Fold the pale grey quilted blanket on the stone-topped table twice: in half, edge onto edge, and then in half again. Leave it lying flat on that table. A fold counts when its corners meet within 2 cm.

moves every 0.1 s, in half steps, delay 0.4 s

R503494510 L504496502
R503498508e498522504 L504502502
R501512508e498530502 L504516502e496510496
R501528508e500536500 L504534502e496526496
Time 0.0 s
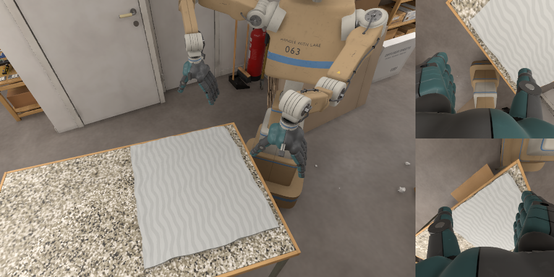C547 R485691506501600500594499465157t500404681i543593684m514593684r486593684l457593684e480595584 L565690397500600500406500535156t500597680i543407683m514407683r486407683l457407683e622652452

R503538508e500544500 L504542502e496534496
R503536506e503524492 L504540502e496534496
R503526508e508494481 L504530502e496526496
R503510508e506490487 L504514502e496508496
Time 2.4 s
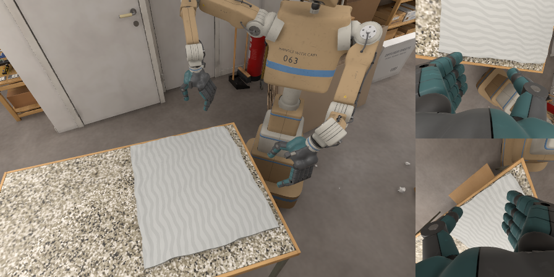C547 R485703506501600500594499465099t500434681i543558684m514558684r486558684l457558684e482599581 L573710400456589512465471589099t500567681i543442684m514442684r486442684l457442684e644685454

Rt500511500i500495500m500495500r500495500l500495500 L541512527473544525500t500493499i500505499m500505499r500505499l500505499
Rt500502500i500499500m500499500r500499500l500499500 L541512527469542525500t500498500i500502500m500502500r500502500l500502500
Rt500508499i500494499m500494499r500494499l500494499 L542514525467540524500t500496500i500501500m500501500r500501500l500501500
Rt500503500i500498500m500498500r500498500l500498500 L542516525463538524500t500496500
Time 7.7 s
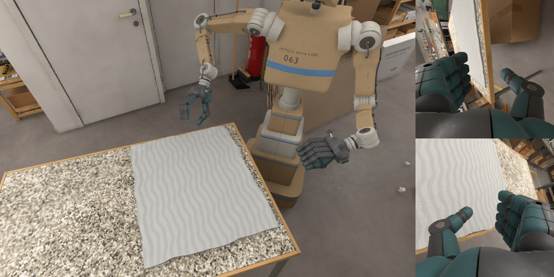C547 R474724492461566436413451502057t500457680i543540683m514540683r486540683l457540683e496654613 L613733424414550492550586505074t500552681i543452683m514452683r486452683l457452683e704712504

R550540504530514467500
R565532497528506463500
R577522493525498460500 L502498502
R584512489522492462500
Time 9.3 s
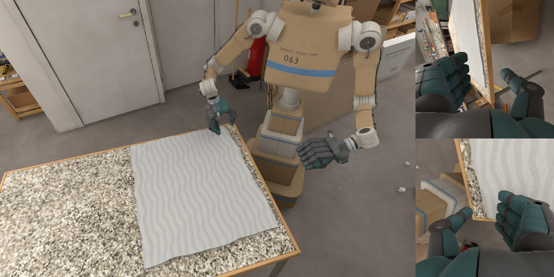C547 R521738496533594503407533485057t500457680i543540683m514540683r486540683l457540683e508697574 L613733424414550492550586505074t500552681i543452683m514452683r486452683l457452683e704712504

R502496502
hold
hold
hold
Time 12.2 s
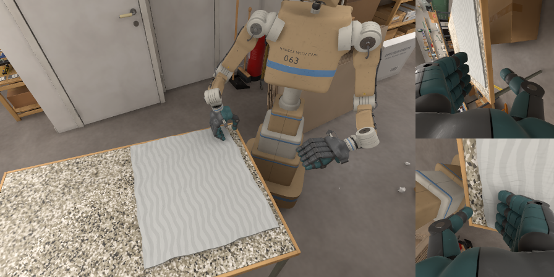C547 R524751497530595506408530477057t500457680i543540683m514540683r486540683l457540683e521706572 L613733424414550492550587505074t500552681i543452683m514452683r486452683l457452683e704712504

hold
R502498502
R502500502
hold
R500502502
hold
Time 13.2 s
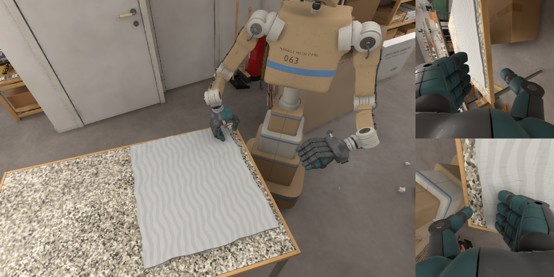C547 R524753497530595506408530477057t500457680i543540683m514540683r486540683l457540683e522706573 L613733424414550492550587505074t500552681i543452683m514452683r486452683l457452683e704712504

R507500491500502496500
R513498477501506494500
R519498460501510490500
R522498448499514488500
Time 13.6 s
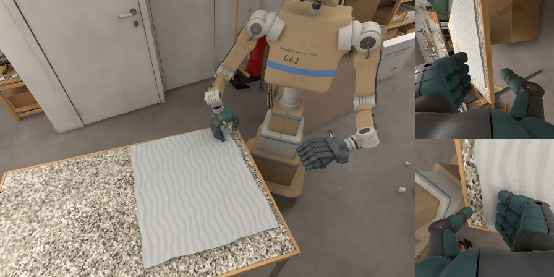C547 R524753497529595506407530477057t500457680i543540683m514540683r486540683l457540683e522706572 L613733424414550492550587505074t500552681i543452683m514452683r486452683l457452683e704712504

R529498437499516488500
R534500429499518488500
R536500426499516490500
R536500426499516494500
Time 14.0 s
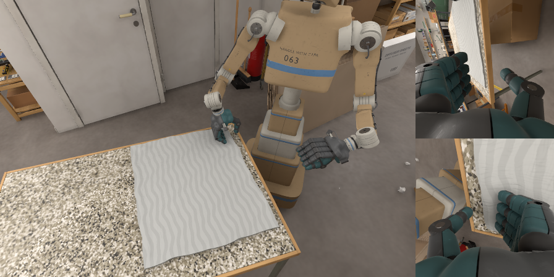C547 R527753491534594505408535483057t500457680i543540683m514540683r486540683l457540683e523707567 L613733424414550492550586505074t500552681i543452683m514452683r486452683l457452683e704712504

R538500426498514496500l500501501
R540500426498514500500
R540502426499512506500
R542502426499512510500i500501501m500501501r500502501l500502501
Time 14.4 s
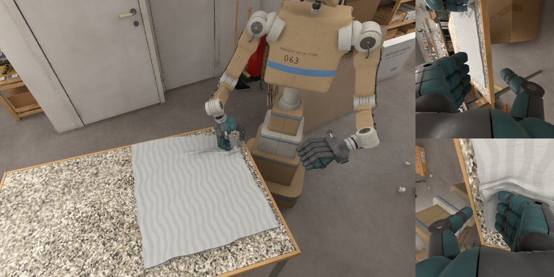C547 R534752474541591501409541496057t500457680i543539683m514539683r486539683l457539683e529710551 L613733424414550492550586505074t500552681i543452683m514452683r486452683l457452683e704712504

R542502426498512514500m500502501
R542504426500512518500i500501501
R544504426502512520500i500501500
R544502426502512520500
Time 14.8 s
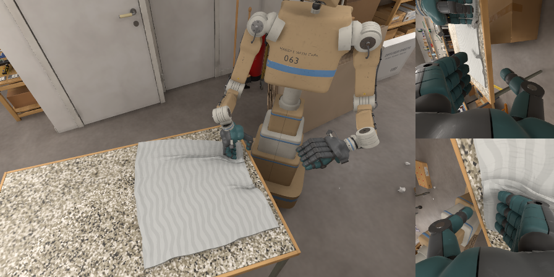C547 R542752458537593498407537506057t500457680i543540683m514540683r486540683l457540683e539711536 L613733424414550492550586505074t500552681i543452683m514452683r486452683l457452683e704712504

R540500426501514512500
R536498428500516504500
R532498427498516500500i500499500m500499500r500499500l500499500
R532498427496518500500
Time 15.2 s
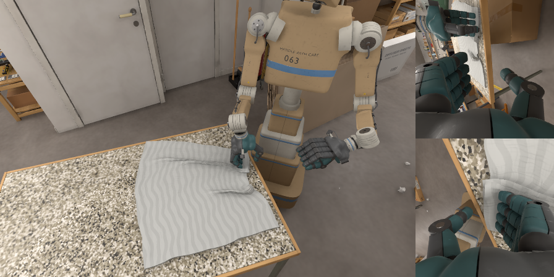C547 R550753444524597497404524514058t500457680i543541684m514541684r486541684l457541684e551710525 L613733424414550492550587505074t500552681i543452683m514452683r486452683l457452683e704712504

R534498427496518500500
R534500429498516500500i500499499m500499499r500499499l500499499
R529498437498514498500
R524498446496514498500i500499499m500499499r500499499
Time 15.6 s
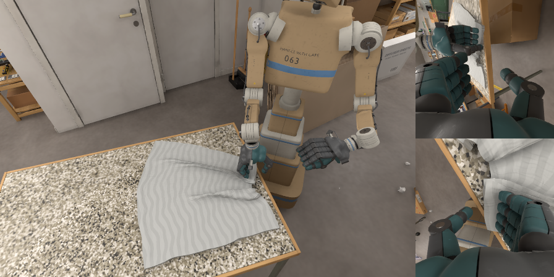C547 R558754425519598495406520528058t500457680i543541684m514541684r486541684l457541684e559703509 L613733424414550492550587505074t500552681i543452683m514452683r486452683l457452683e704712504

R517498460496510500500l500499500
R513498473496506500500i500499500m500499500r500499500
R506498487
R500498498498502498500
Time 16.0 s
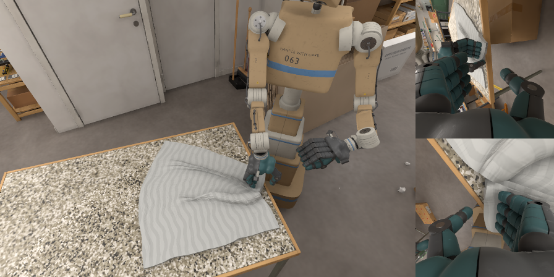C547 R565754411519598493410520539058t500457680i543540683m514540683r486540683l457540683e560695498 L613733424414550492550587505074t500552681i543452683m514452683r486452683l457452683e704712505

hold
hold
hold
R498496504498498500500
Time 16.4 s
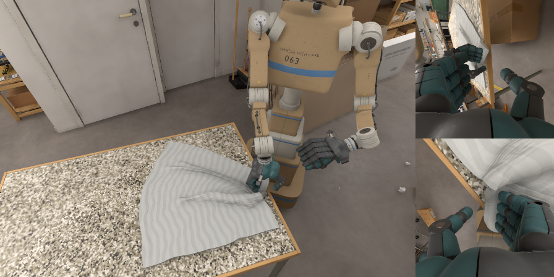C547 R566754407518598492411520542057t500457680i543540683m514540683r486540683l457540683e560692495 L613733424414550492550587505074t500552681i543452683m514452683r486452683l457452683e704712505

R491488505498494498500 L498500502
R481476508498488496500r500500501 L494504503
R468466515498482496500i500500501 L489508505502502502500
R455460523498476496500 L487512507
R438462535501470494500 L485516508504504502500
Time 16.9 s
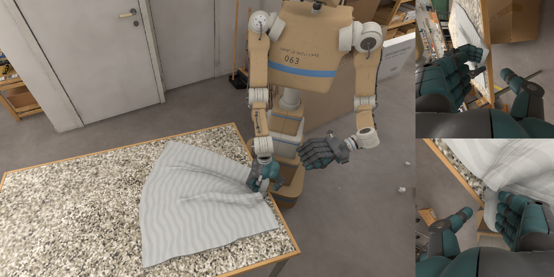C547 R566753407519598492411521541057t500457680i543540683m514540683r486540683l457540683e560692495 L613733424414550492550587505074t500552681i543452683m514452683r486452683l457452683e704712505

R425464544501466494500 L481520510
R416470549499464494500 L481522508504504500500
R414474553498464496500 L483522508504504500500
R412480553496466498500 L483522508504504502500
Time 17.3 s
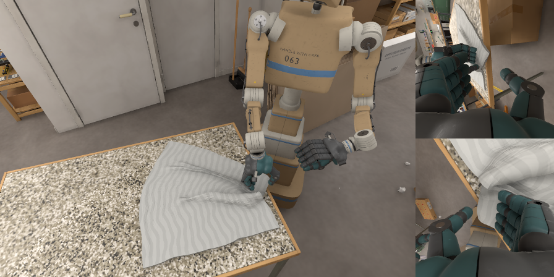C547 R556746411524597494406524524057t500457680i543540684m514540684r486540684l457540684e551693496 L611737425413549495548587506074t500552681i543452683m514452683r486452683l457452683e700713505

R412482551494466497500 L481522508
R410486550494466499500 L481520508502504500500
R410486550494468501500 L481520506502504500500
R412488551492468503500 L481522504
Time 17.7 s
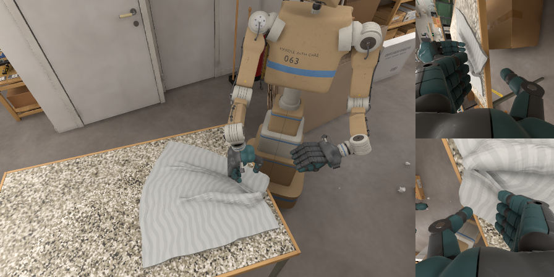C547 R538740421527596499404527497057t500457680i543540684m514540684r486540684l457540684e537694502 L607743426412548499547588507074t500552681i543452683m514452683r486452683l457452683e695714505

R414490551492468503500 L481522504500502500500
R414490553493468505500 L481520504500504500500
R414490553493470507500 L481518504502504502500
R416490553493470507500 L482518502
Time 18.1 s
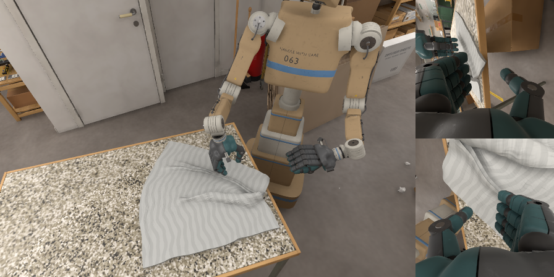C547 R518738432527596500408526472057t500457680i543540684m514540684r486540684l457540684e522693510 L602748427412547501547588507074t500552681i543452683m514452683r486452683l457452683e690715505

R418490553493470507500 L480518502500502500500
R418490553493470509500 L480518502498504500500
R416490553493470509500 L480518500
R418490553495472511500 L480516500498502500500
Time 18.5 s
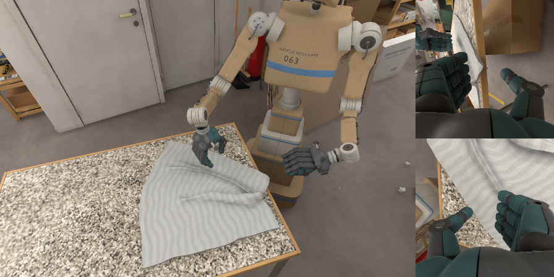C547 R499737443523597500416520449057t500457680i543540684m514540684r486540684l457540684e510690520 L598753428411546504546589507074t500552681i543452683m514452683r486452683l457452683e685716503

R418490553494472513500 L478514498498502500500
R418492553494472513500 L478514498498502500500
R418492553494472515500 L478514498496502500500
R424494548494474515500 L478512496496502500500
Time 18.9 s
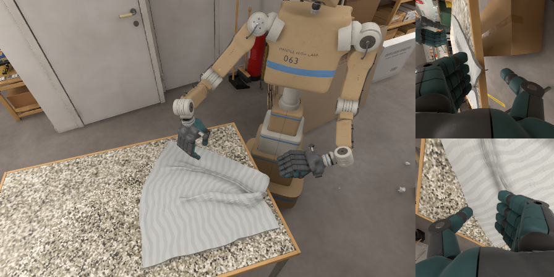C547 R480735455516599499429511430057t500457680i543540684m514540684r486540684l457540684e500686531 L592757428411546506546589504074t500552681i543452683m514452683r486452683l457452683e681716501

R433494543496476514500 L482510496496502500500
R444494536499482512500 L486508496
R456494529499486510500 L488504497498500500500
R472494519499490508500 L492502499498500500500
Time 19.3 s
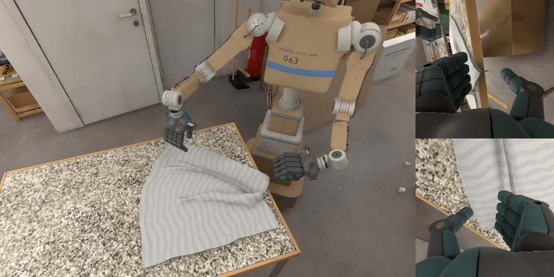C547 R463735464508600497443502418057t500457680i543540684m514540684r486540684l457540684e494682539 L587761427412546506546589502074t500552681i543452683m514452683r486452683l457452683e677716500

R484496514499492506500 L496500500
hold
R500496504
hold
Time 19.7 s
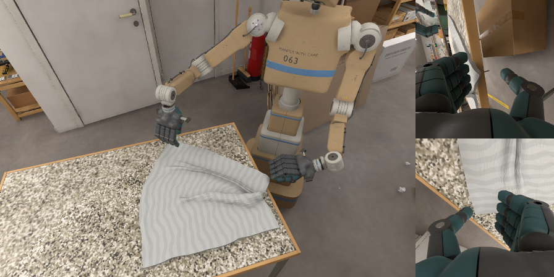C547 R451734471501600496455497411057t500457680i543540684m514540684r486540684l457540684e489678547 L584763426412546506547589500074t500552681i543452683m514452683r486452683l457452683e674715498

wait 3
R504494500 L504496502
R506494501 L504494502
L504494502
hold
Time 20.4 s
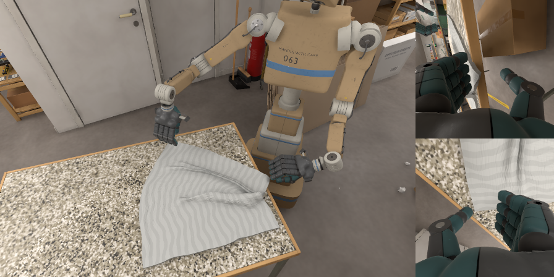C547 R449735473499600496458496410057t500457680i543540684m514540684r486540684l457540684e489678548 L583763426412547506547588500074t500552681i543452683m514452683r486452683l457452683e673715497

hold
hold
L483496490
L464496482
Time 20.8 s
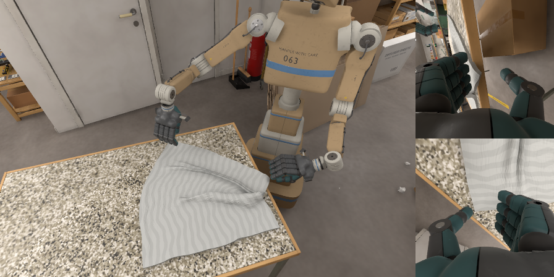C547 R450734472499600496458496410057t500457680i543540684m514540684r486540684l457540684e489678548 L584763427412547506547588500074t500552681i543452683m514452683r486452683l457452683e673715498

L448496480
L444496482
L443494484
L449492488
L471494493
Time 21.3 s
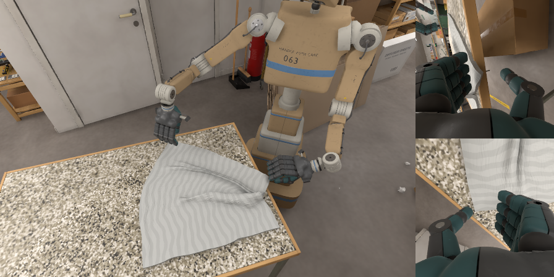C547 R450734473499600496458496410057t500457680i543540684m514540684r486540684l457540684e489678548 L580763424412546506547589500074t500552681i543452683m514452683r486452683l457452683e670714495

L492496499
hold
hold
L506496503t500497500i500503500m500503500r500503500l500503500
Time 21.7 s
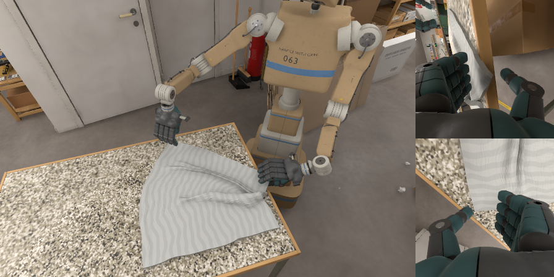C547 R450734472499600496458496410057t500457680i543540684m514540684r486540684l457540684e489678548 L567762421412546506546589500074t500552681i543452683m514452683r486452683l457452683e662712489

L508494503t500495500i500505500m500505500r500505500l500505500
L510494503
L508494503t500495500i500505500m500505500r500505500l500505500
L508494503t500495500i500505500m500505500r500505500l500505500
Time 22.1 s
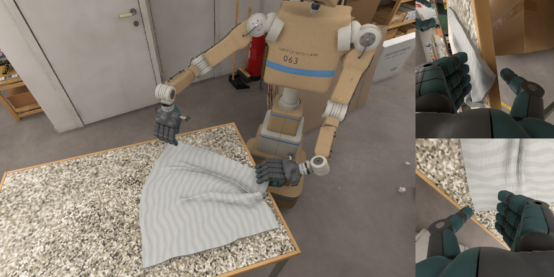C547 R450734473499600496458496410057t500457680i543540684m514540684r486540684l457540684e489678549 L566762420412547506547588500074t500552681i543452683m514452683r486452683l457452683e661712489

L508494503t500495500i500505500m500505500r500505500l500505500
L508494503t500495500i500505500m500505500r500505500l500505500
L508494503t500495500i500505500m500505500r500505500l500505500
L508496503t500495500i500505500m500505500r500505500l500505500
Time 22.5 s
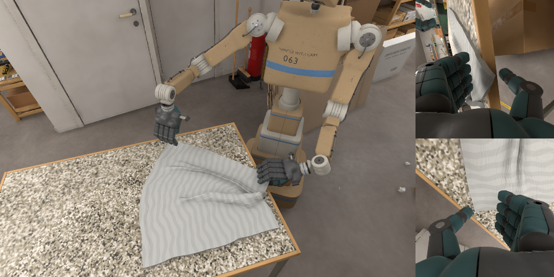C547 R450734472499600496458496410057t500457680i543540684m514540684r486540684l457540684e489678548 L567762421412547506547588500064t500547681i543457684m514457684r486457684l457457684e662712490

L508496503t500495500i500505500m500505500r500505500l500505500
L506494503t500494500i500505500m500505500r500505500l500505500
L506494501t500494500i500505500m500505500r500505500l500505500
L506494501t500494500i500505500m500505500r500505500l500505500
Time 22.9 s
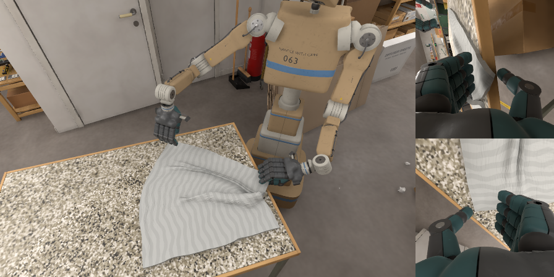C547 R450734472499600496458496410057t500457680i543540684m514540684r486540684l457540684e489678548 L568761421412547506547588500054t500543681i543463684m514463684r486463684l457463684e663712490

L506494503t500494500i500505500m500505500r500505500l500505500
Lt500494500i500505500m500505500r500505500l500505500
L504494502t500494500i500505500m500505500r500505500l500505500
Lt500494500i500505500m500505500r500505500l500505500
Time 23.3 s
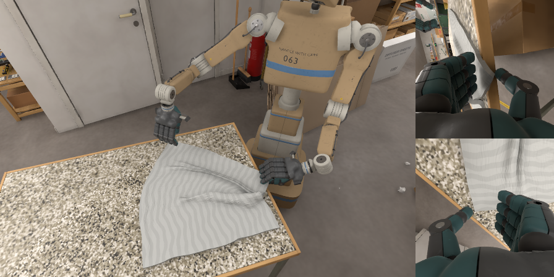C547 R450734472499600496458496410057t500457680i543540684m514540684r486540684l457540684e489678548 L569761421412547506547588500042t500537681i543469684m514469684r486469684l457469684e663713491

L504494500t500494500i500505500m500505500r500505500l500505500
L504494502t500494500i500505500m500505500r500505500l500505500
L504494502t500494500i500505500m500505500r500505500l500505500
L504494502t500494500i500505500m500505500r500505500l500505500
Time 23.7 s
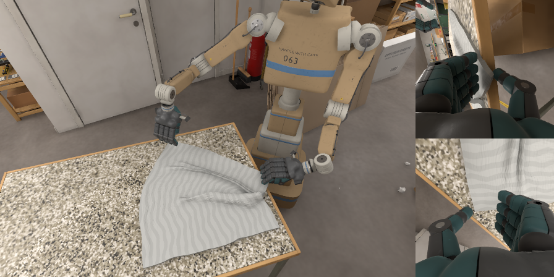C547 R450734472499600496458496410057t500457680i543540684m514540684r486540684l457540684e489678548 L570760421412547506547588500032t500532681i543474684m514474683r486474683l457474684e663713491

Lt500494500i500505500m500505500r500505500l500505500
Lt500494500i500505500m500505500r500505500l500505500
L504494500t500494500i500505500m500505500r500505500l500505500
Lt500494500i500505500m500505500r500505500l500505500
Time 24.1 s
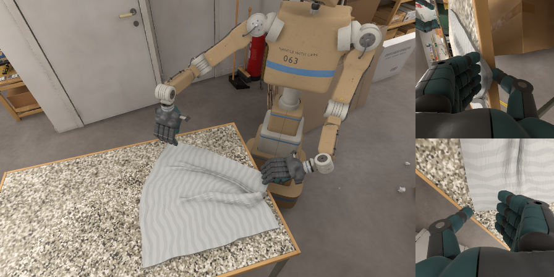C547 R450734472499600496458496410057t500457680i543540684m514540684r486540684l457540684e489678548 L570760422412547506547588500020t500526681i543480683m514480683r486480683l457480683e664713491

L502496502t500494500i500505500m500505500r500505500l500505500
Lt500494500i500505500m500505500r500505500l500505500
Lt500494500i500505500m500505500r500505500l500505500
Lt500498499i500506500m500506500r500506500l500506500
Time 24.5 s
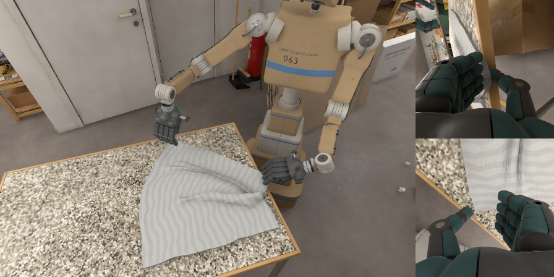C547 R450734472499600496458496410057t500457680i543540684m514540684r486540684l457540684e489678548 L570759421412547506547588500006t500519681i543487683m514487683r486487683l457487683e664713491

Li500507499m500507499r500501499l500507499
Lt500492497i500503498m500503498r500503498l500503498
Lt500487496i500504498m500504498r500504498l500504498
Lt500485494i500505497m500505497r500505497l500505497
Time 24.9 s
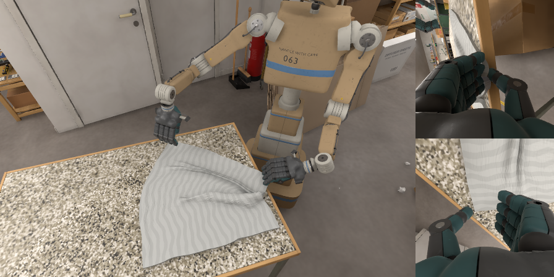C547 R450734472499600496458496410057t500457680i543540684m514540684r486540684l457540684e489678548 L570759422412547506547588500001t500517682i543490684m514490684r486490684l457490684e664713492

hold
L502496500
L498486500502500498500
L494474499504498496500
L496454500509498495500
L504438502511498495500
L509428505513496493500
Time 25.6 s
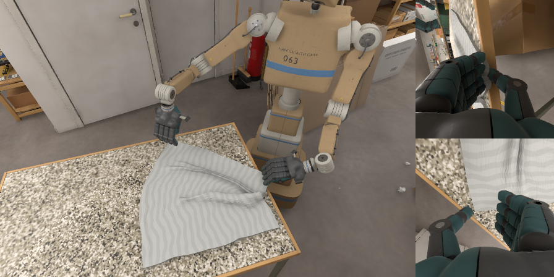C547 R450734472499600496458496410057t500457680i543540684m514540684r486540684l457540684e489678548 L570759422412547506547588500000t500516682i543491684m514491684r486491684l457491684e664713491

L513426506515496494500
L513434506512496497500l500505498
L513450506508498499500i500505498
L511466505506500499500
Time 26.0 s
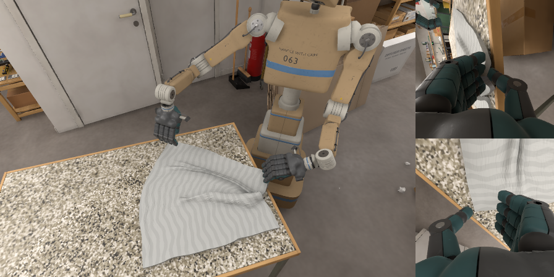C547 R450734472499600496458496410057t500457680i543540684m514540684r486540684l457540684e489678548 L570749422414550508550586507000t500516681i543491684m514491684r486491684l457491684e663713492

L509476505
L508488503
hold
hold
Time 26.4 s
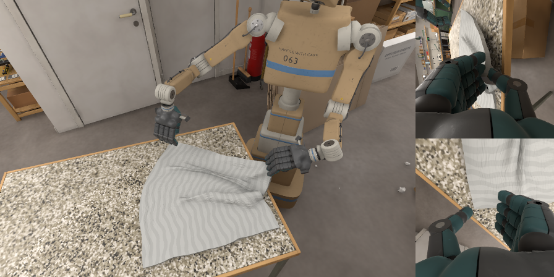C547 R450734473499600496458496410057t500457680i543540684m514540684r486540684l457540684e489678548 L572737423415552509552584515000t500516681i543492684m514491684r486491684l457492684e664713491

L502496502
hold
L502496502502500500500
hold
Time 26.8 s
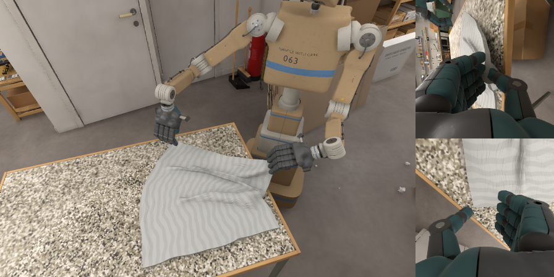C547 R450734472499600496458496410057t500457680i543540684m514540684r486540684l457540684e489678548 L573735423415552510553583516000t500516681i543492684m514491684r486491684l457492684e665713490

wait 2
R497506508
R494520513498498502500
R498536520498496502500
R503546525500492500500
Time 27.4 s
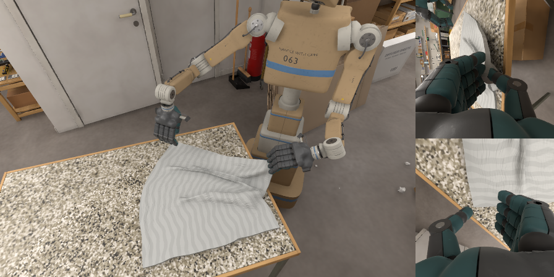C547 R450734472499600496458496410057t500457680i543540684m514540684r486540684l457540684e489678548 L573735423415552511553583517000t500516681i543492684m514491684r486491684l457492684e665713490

R508554521
R508556517500496500500
R507550511
R505536507
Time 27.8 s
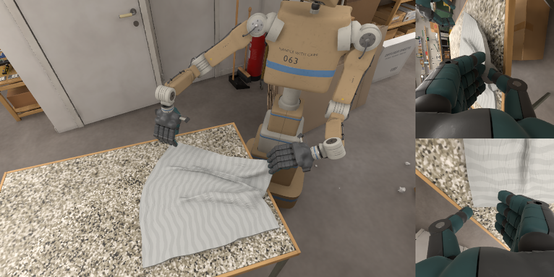C547 R449741475499600495460495409057t500457680i543540684m514540684r486540684l457540684e490680552 L573735423415552511553583516000t500516681i543492684m514491684r486491684l457492684e665713490

R506522503
R504510502
R502502502
hold
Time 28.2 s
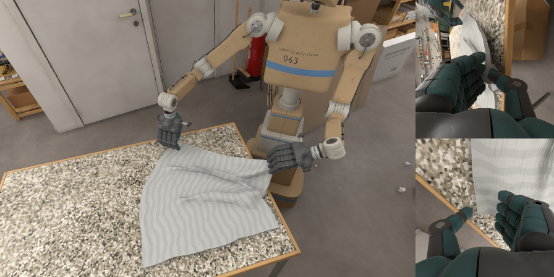C547 R450753478500600495462495407057t500457680i543540684m514540684r486540684l457540684e494685552 L573735423415552511553583516000t500516681i543492684m514491684r486491684l457492684e665713490

hold
hold
hold
R504498500
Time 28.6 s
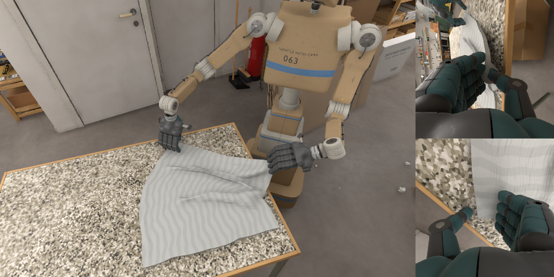C547 R450756478499600495462495408057t500457680i543540684m514540684r486540684l457540684e494686552 L573735423415552511553583516000t500516681i543492684m514491684r486491684l457492684e665713490

R504500500
R502502502
R502502502
hold
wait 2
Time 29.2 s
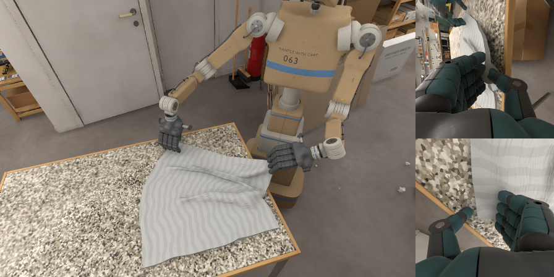C547 R450756478499600495462495408057t500457680i543540684m514540684r486540684l457540684e495686552 L573734423415552511553583516000t500516681i543492684m514491684r486491684l457492684e665713490

Rt500505500i500495500m500495500r500495500l500495500
hold
Ri500495500m500495500r500495500l500495500
Rt500505500i500495500m500495500r500495500l500495500
Rt500505500i500495500m500495500r500495500l500495500
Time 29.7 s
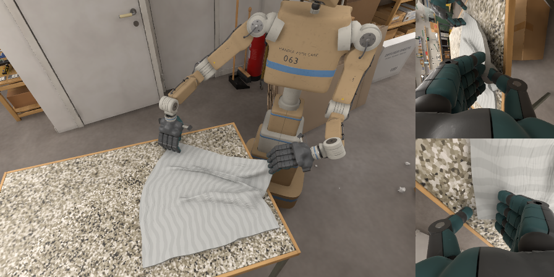C547 R450756478499600496462496408057t500457680i543540684m514540684r486540684l457540684e495686551 L573735423415552511553583516000t500516681i543492684m514491684r486491684l457492684e664713490

Rt500505500i500495500m500495500r500495500l500495500
Rt500505500i500495500m500495500r500495500l500495500
Rt500505500i500495500m500495500r500495500l500495500
Rt500505500i500495500m500495500r500495500l500495500
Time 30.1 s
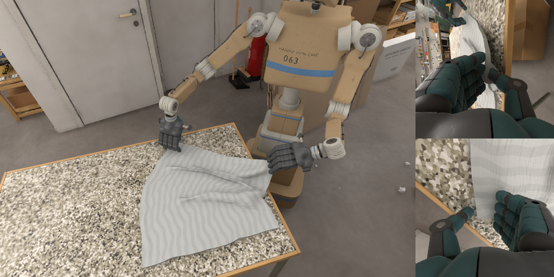C547 R450756478499600496462496408049t500459680i543534684m514534684r486534684l457534684e495686551 L573734423415552511553583516000t500516681i543492684m514491684r486491684l457492684e664713490

Rt500505500i500495500m500495500r500495500l500495500
Rt500505500i500495500m500495500r500495500l500495500
Rt500505500i500495500m500495500r500495500l500495500
Rt500505500i500495500m500495500r500495500l500495500
Rt500505500i500495500m500495500r500495500l500495500
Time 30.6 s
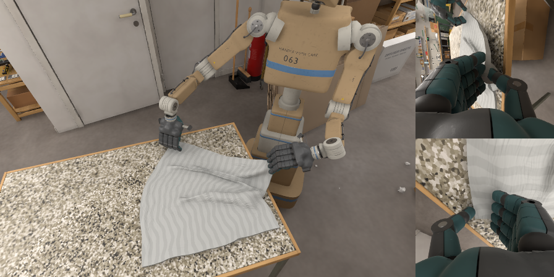C547 R450756478499600496462496407033t500465680i543524684m514524684r486524684l457524684e495686551 L573734423415552511553583516000t500516681i543492684m514491684r486491684l457492684e664713490

Rt500505500i500494500m500494500r500494500l500494500
Rt500505500i500494500m500494500r500494500l500494500
Rt500505500i500494500m500494500r500494500l500494500
Rt500505500i500494500m500494500r500494500l500494500
Rt500505500i500494500m500494500r500494500l500494500
Rt500505500i500494500m500494500r500494500l500494500
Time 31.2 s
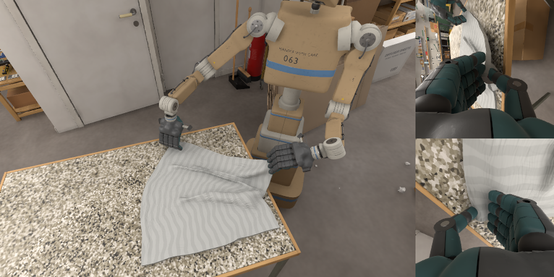C547 R450756478499600495462495407021t500470680i543517684m514517684r486517684l457517684e495686552 L573735423415552511553583516000t500516681i543492684m514491684r486491684l457492684e665713490

R503502506502500500500t500505500i500494500m500494500r500494500l500494500
Rt500505500i500494500m500494500r500494500l500494500
Rt500505500i500494499m500494499r500494499l500494499
Rt500505500
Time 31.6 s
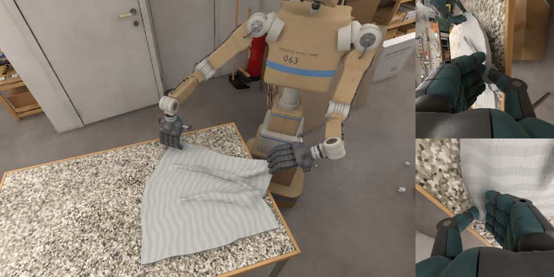C547 R450756478499600495462495408011t500475680i543511684m514511684r486511684l457511684e495686552 L573735423415552511553583516000t500516681i543492684m514491684r486491684l457492684e665713490

Rt500506499m500498499
Rt500504498m500498499
Rt500507497i500496498m500496498r500496498l500496498
Rt500510496i500495498m500495498r500495498l500495498
